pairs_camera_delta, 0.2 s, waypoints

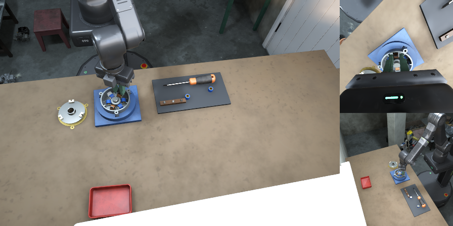R -177 -81 810, -6 47 88, 94 33 -12, 17. Base. Camera 750, 6 -47 -88

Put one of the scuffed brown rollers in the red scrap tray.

position x=-1 y=+3 z=+5 | base forward=+0 left=+0 turn_left=+0.0
